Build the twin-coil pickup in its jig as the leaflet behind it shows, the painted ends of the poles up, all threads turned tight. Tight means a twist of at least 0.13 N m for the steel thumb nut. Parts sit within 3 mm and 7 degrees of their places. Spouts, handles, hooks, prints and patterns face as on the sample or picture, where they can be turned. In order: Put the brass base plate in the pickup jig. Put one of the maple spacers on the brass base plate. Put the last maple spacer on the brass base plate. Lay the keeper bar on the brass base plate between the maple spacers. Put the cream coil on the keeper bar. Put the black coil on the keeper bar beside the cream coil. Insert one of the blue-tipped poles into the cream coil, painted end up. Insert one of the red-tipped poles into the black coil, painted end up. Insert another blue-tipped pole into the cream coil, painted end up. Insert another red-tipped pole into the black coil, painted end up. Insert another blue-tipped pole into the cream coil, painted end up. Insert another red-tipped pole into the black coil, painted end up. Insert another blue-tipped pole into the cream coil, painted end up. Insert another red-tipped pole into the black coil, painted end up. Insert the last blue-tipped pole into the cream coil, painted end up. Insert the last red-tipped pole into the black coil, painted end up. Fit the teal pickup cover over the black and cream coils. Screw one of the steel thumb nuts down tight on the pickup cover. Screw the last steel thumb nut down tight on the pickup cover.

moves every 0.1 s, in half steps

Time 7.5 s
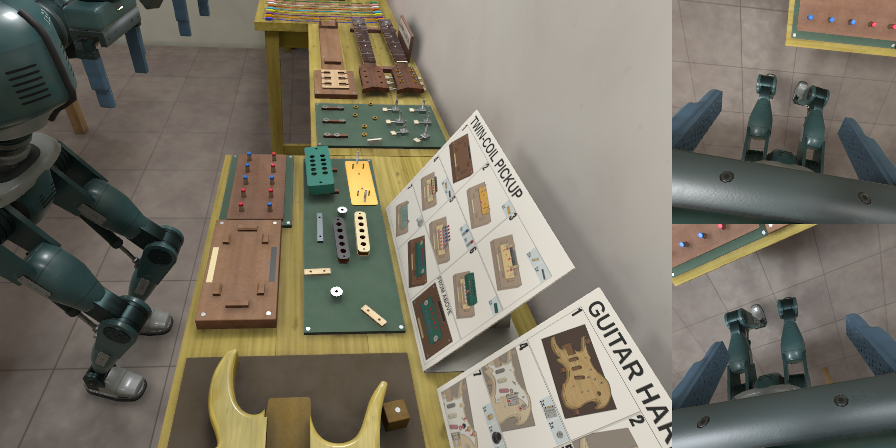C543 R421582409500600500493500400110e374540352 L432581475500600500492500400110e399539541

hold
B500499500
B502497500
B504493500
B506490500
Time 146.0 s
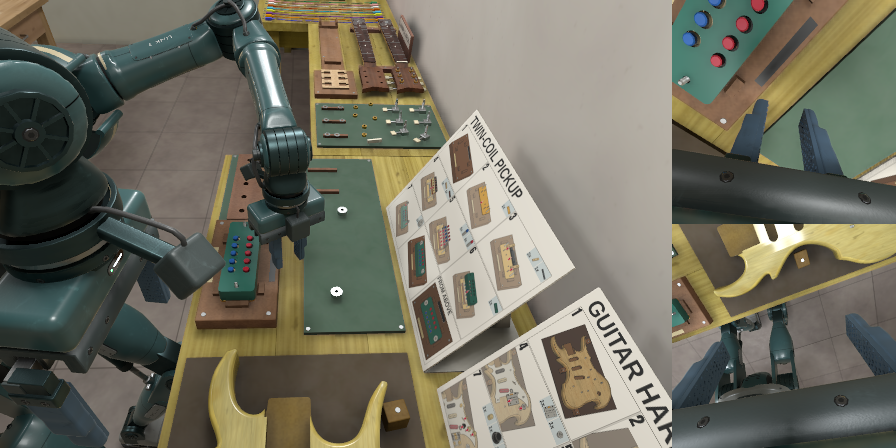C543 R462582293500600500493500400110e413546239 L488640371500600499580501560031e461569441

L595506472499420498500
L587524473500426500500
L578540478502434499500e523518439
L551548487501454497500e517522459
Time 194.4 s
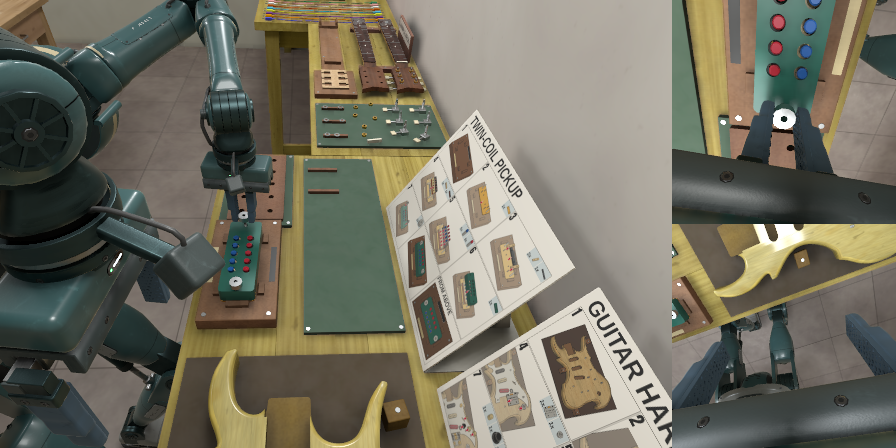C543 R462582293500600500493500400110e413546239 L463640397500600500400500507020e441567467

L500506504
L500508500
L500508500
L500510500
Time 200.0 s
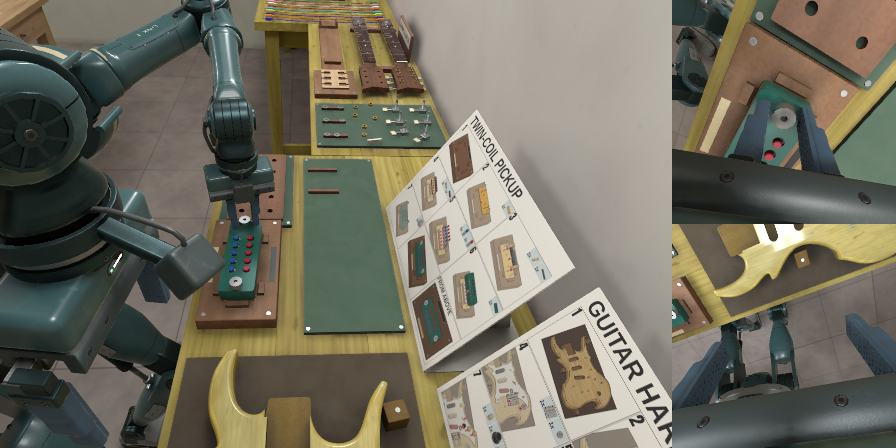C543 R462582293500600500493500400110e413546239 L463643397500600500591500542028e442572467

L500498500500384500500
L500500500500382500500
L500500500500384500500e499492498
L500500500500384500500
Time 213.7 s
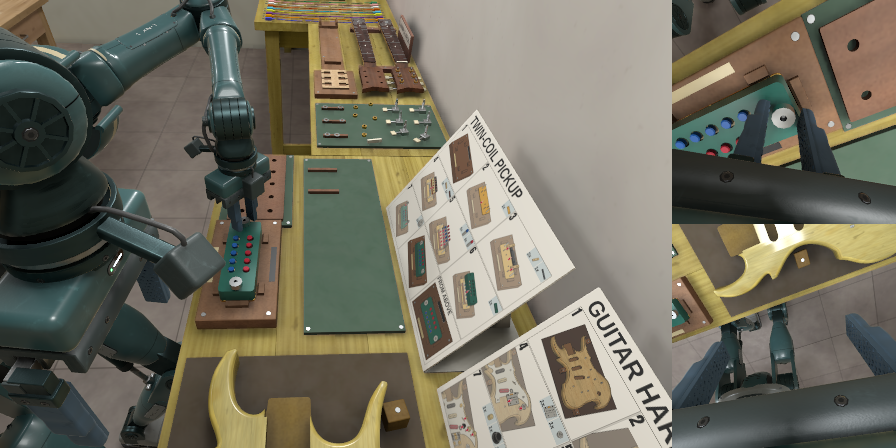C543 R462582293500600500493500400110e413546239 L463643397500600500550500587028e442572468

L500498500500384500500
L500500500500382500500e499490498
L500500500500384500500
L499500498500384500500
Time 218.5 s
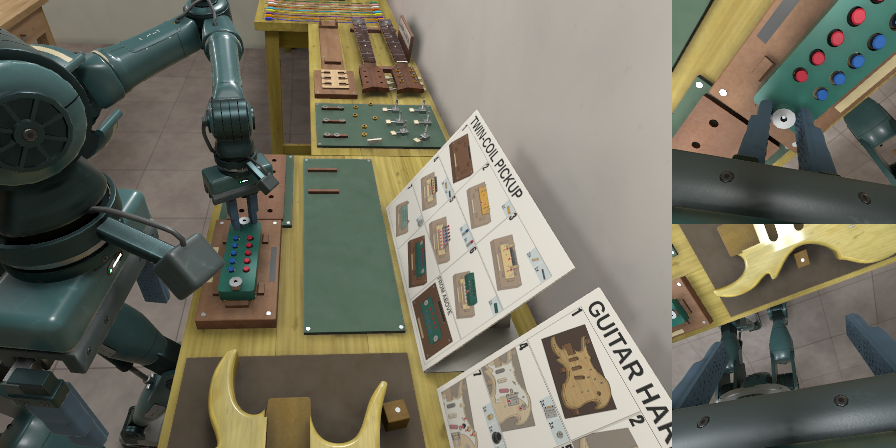C543 R462582293500600500493500400110e413546239 L463643397500600499420500440027e442576469

L500500500500388500500e499490498
L499500498500388500500
L499500498500388500500
L500500500500388500500
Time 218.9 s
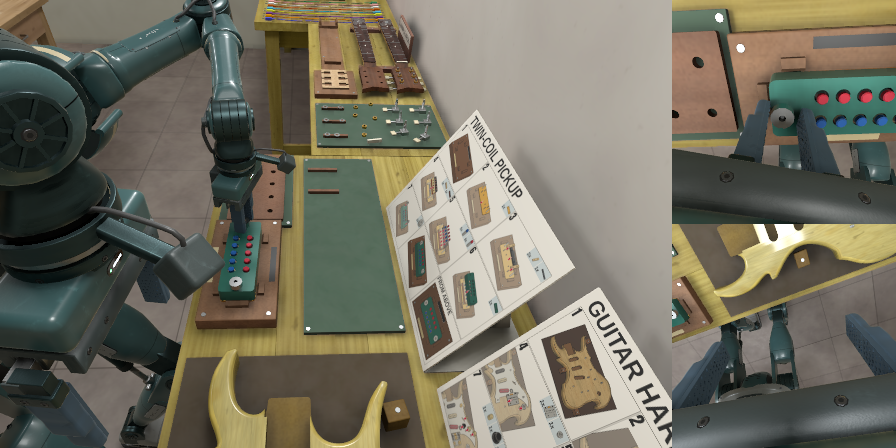C543 R462582293500600501493501400110e413546239 L463643396500600500478500402027e442575468

L501500502500386500500e499494498
L500500500500386500500
L502500499500388500500
L502500499500388500500e500494500
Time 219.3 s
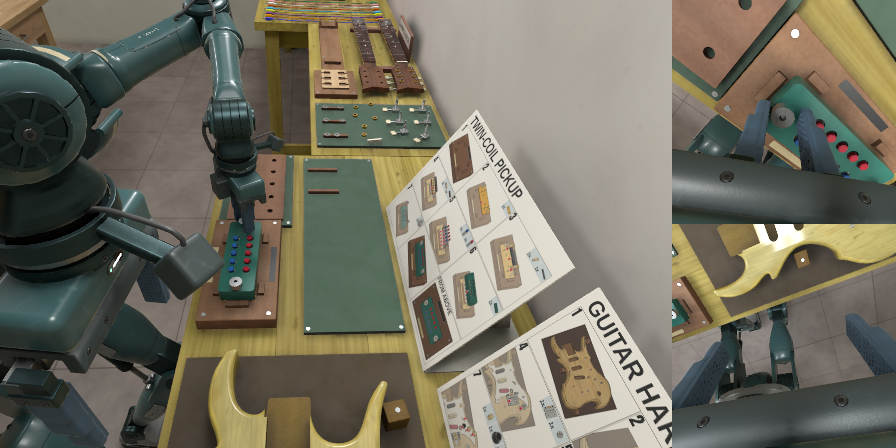C543 R462582293500600500493500400110e413546239 L463643397500600500563500423027e442574468

L500500500500388500500
L500498500499386498500
L500500500500388500500e499494498
L501500502500388500500
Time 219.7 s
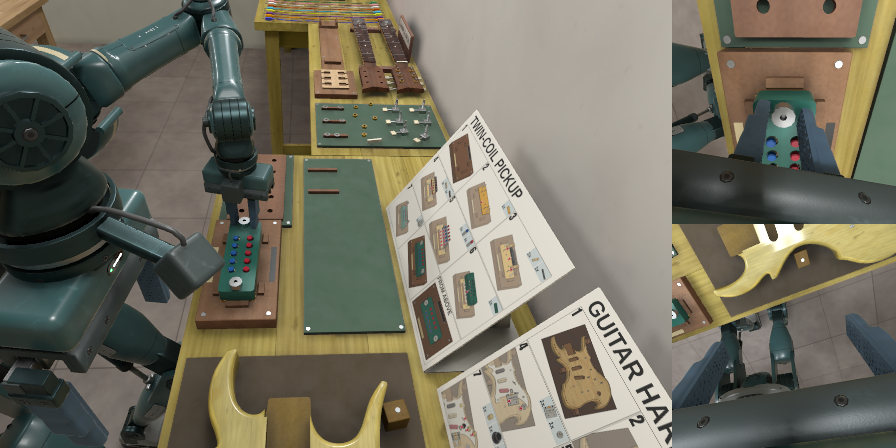C543 R462582293500600500493500400110e413546239 L463643397500600500600500492027e442573468

L500500500500388500500
L500500500500388500500e499492498
L500500500500386500500
L500500500502388499500
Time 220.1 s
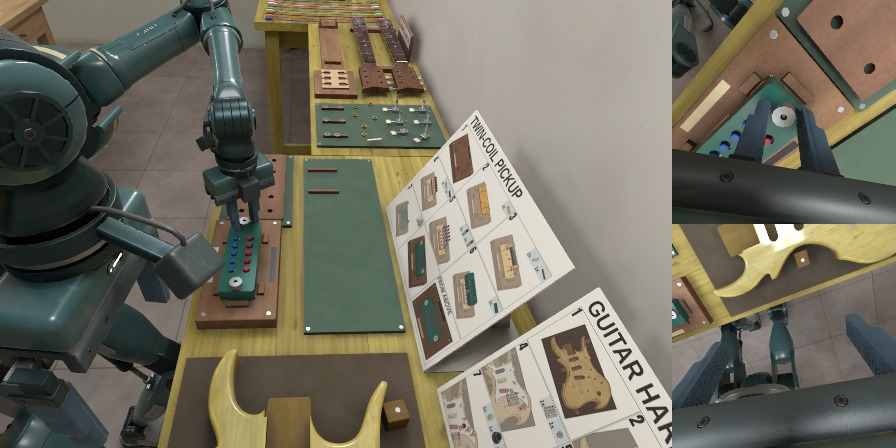C543 R462582293500600500493500400110e413546239 L463643397500600500574501567027e442572467

L500500500502388499500
L500500500500388500500e499492498
L500500500499388498500
L500500500499388498500
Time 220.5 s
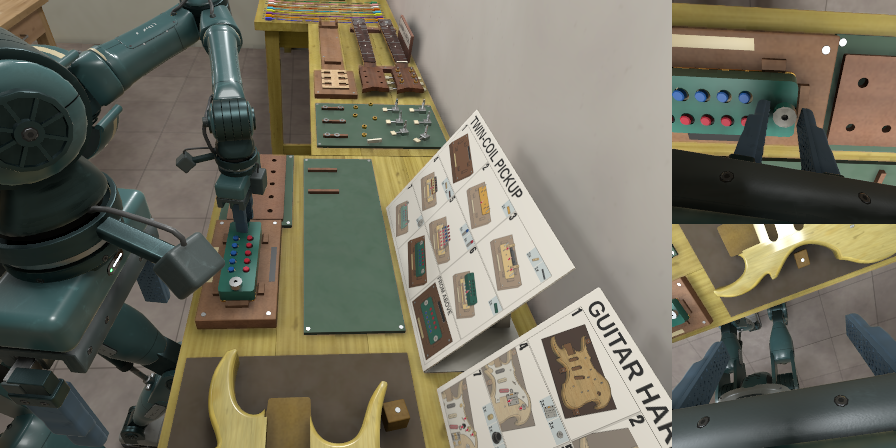C543 R462582293500600500493500400110e413546239 L463643397500600500504500600027e442571467

L500500500500388500500e499492498
L500500500500388500500
L500500500500388500500
L500500500500388500500e499492498
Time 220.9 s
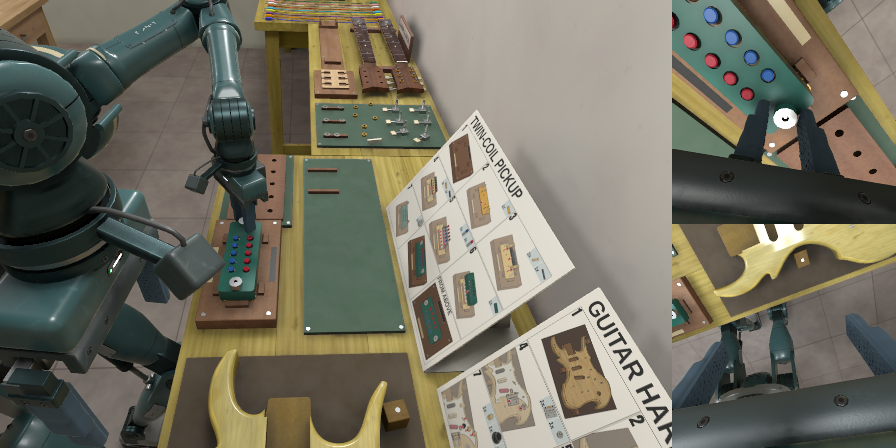C543 R462582293500600500493500400110e413546239 L463643397500600500430500572027e442570467

L500500500500388500500
L500500500500396500500
L500500500500434500500
L500500500500474500500
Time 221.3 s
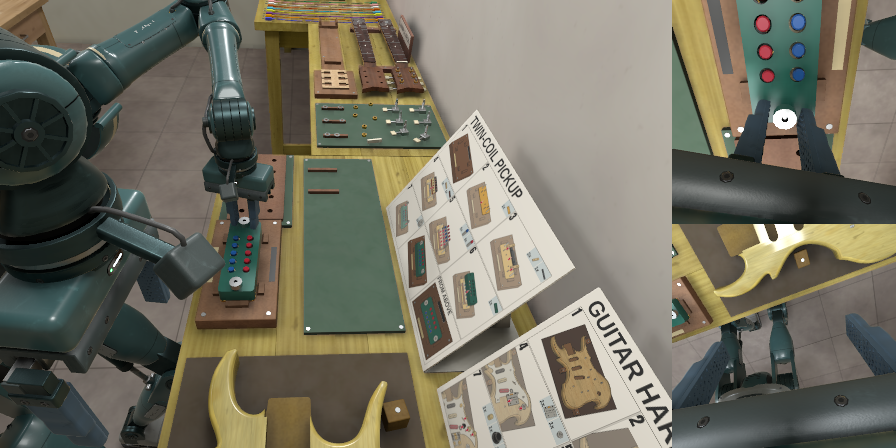C543 R462582293500600500493500400110e413546239 L463643397500600500402500522027e442569467

hold
L500500500500500500500
hold
L500500500500508500486
L500500500500544500500e500498500
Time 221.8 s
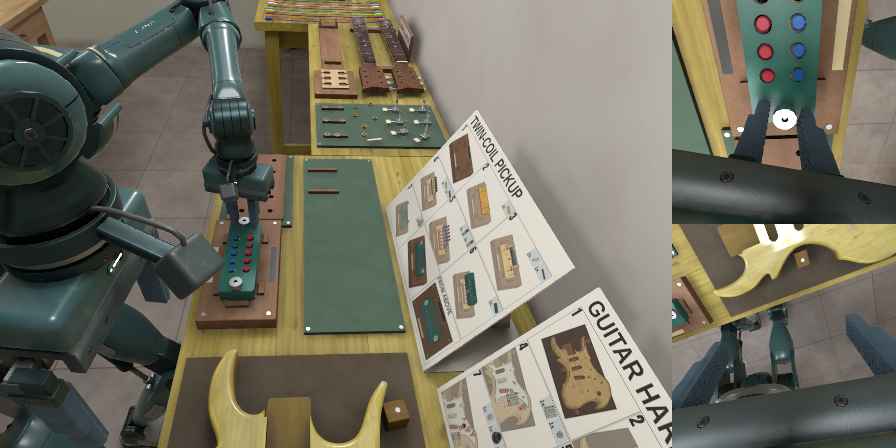C543 R462582293500600500493500400110e413546239 L463643397500600500402500521027e442569466

L500500500500586500500
L500500500500606500500
L500500500500612500500e499502503
L500500500500612500493
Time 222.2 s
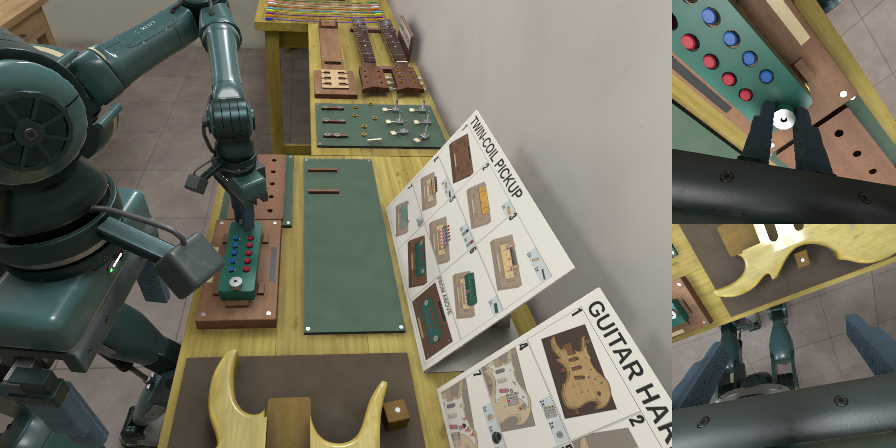C543 R462582293500600500493500400110e413546239 L463643397500600500446500584019e442570467

L502500499500612500504
L502500499500612500500
L501500497500612500500e502504499
L501500497500614500500
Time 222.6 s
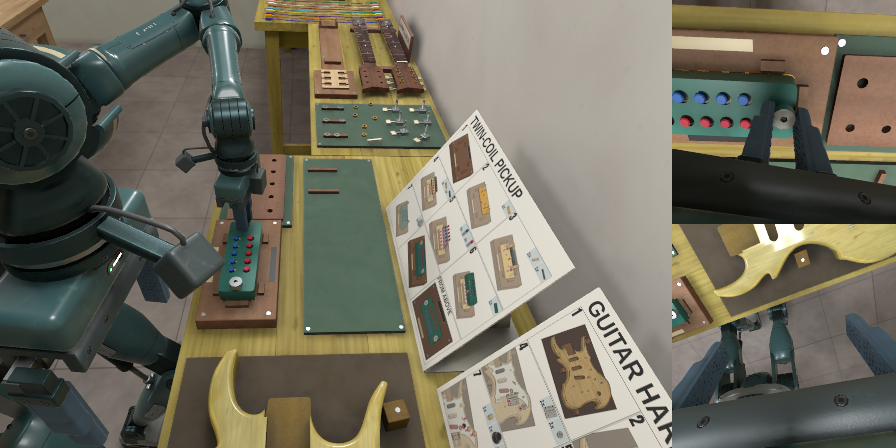C543 R462582294500600500493500400110e413546239 L463643397500600500523500597019e442571467

L501500497500612500500
L501500497500612500500e502502499
L501500497500612500500
L500500496500612500500
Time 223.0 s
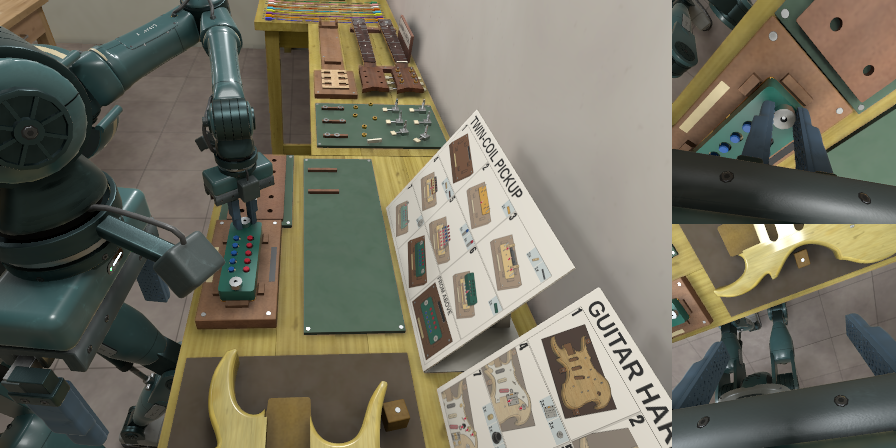C543 R462582294500600500493500400110e413545239 L463643397500600500586500551019e442572468

L500500496500614500500
L499500498500614500500e503504497
L499500498500614500500
L499500498501616502500
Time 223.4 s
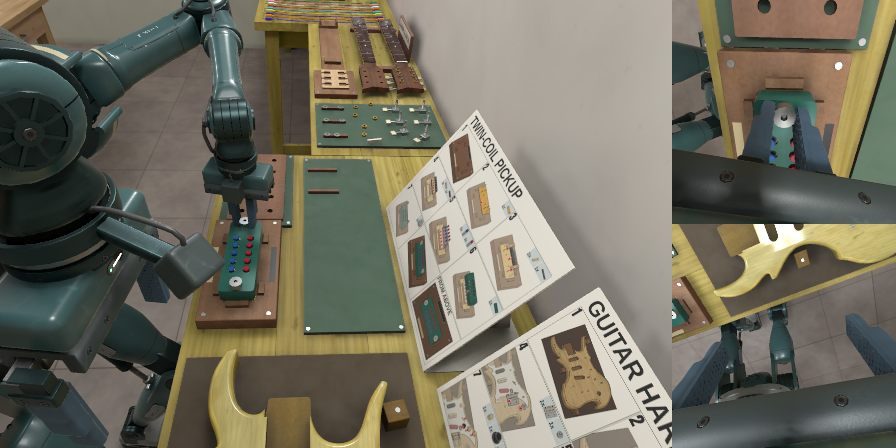C543 R462582293500600500493500400110e413545239 L463643397500600500597500474020e442573468

L499502498501616502500e502500499
L500502500500616500500
L500502500500616500500
L501502502500616500500
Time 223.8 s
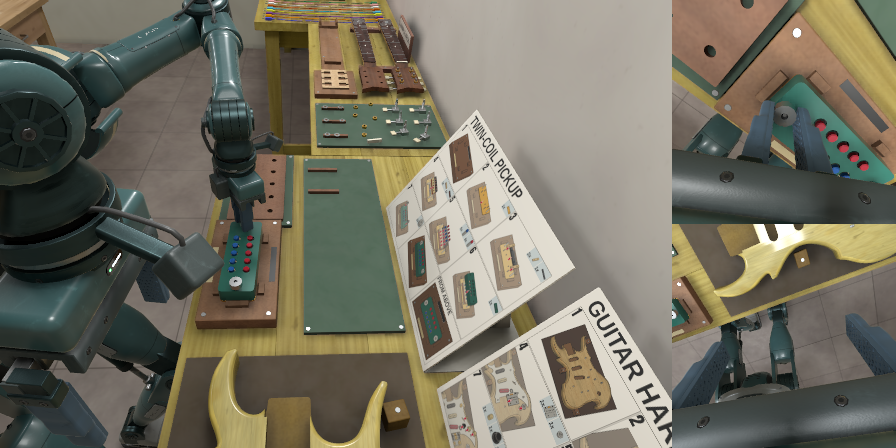C543 R462582293500600500493500400110e413546239 L463643397500600500548500412020e442574468

L502500499500614500500e502504499
L502500499500616500500
L502500499500618500500
L501502497500616500500e502504499
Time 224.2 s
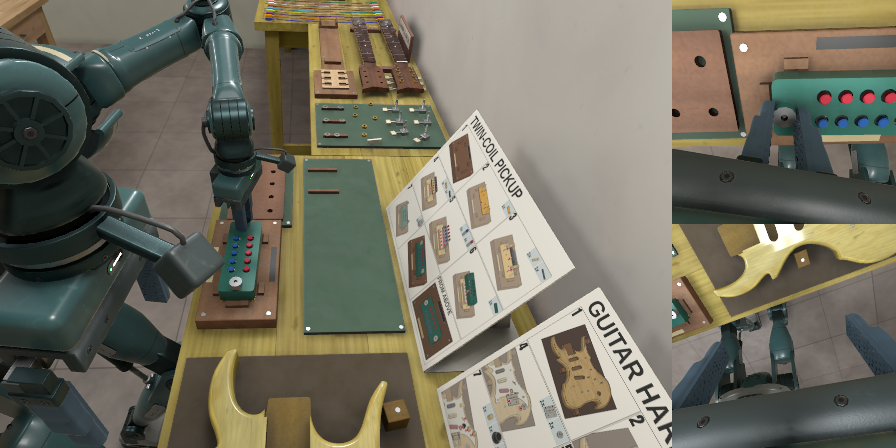C543 R462582294500600500493500400110e413545239 L463643397500600500470500405020e442576468

L501502497500614500500
L499502498501616502500
L499502498501610502500e502500499
L499500498500572500500
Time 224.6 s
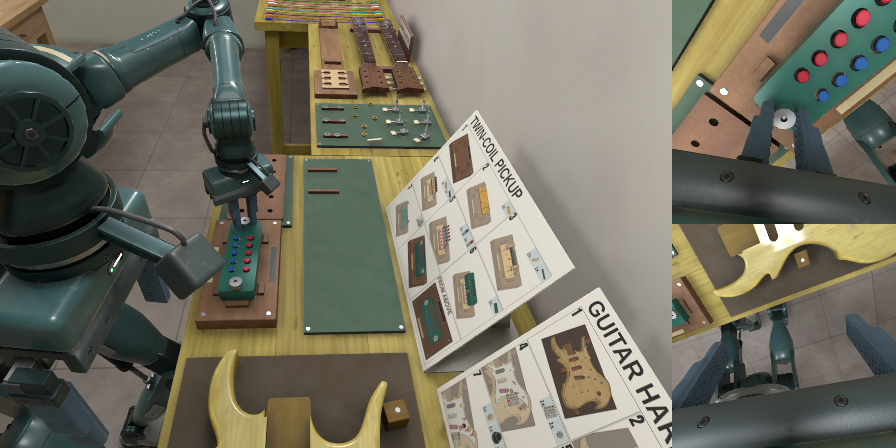C543 R462582293500600500493500400110e413546239 L463643397500600500413500451020e443576468

hold
hold
hold
L499500498500458500510
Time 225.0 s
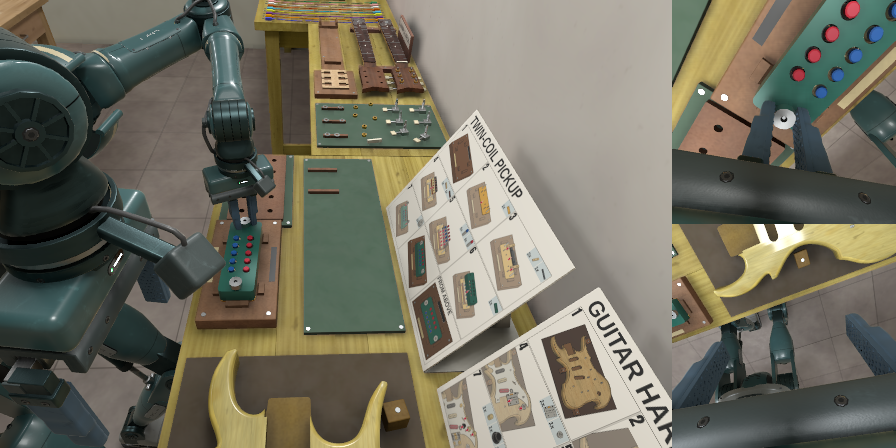C543 R462582293500600500493500400110e413546239 L463643397500600500412500453019e442576468

L498500496500412500508
L499500498500388500500e501494497
L500500500500386500500
L503500501500384500500
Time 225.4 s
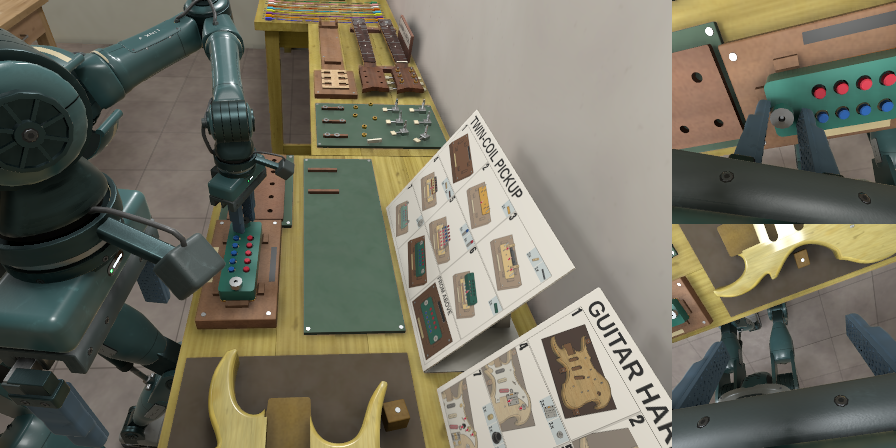C543 R462582293500600500493500400110e413546239 L463643396500600500471500404027e443575468

L502500499499386498500e500496500
L500500500499386498500
L500500500499386498500e499494498
L501500502500384500500
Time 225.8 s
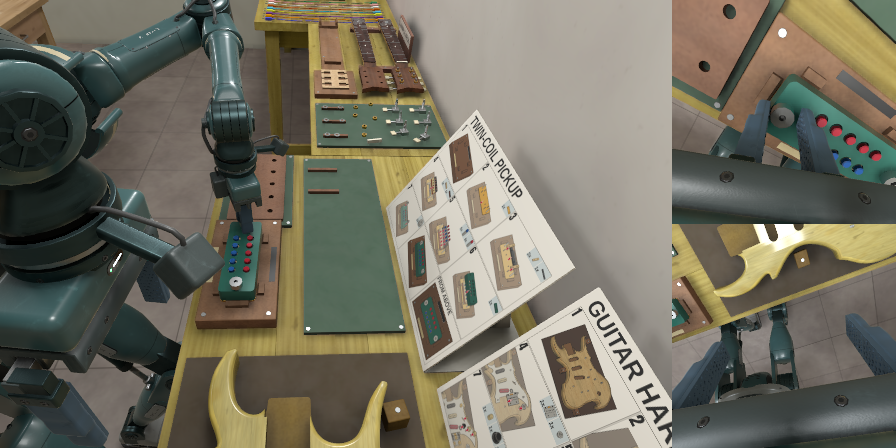C543 R462582293500600500493500400110e413545239 L463643396500600500550500414027e443575468

L501500502500384500500e498494501
L501500502500384500500
L500500500499392498500e499494498
L500500500499432498500
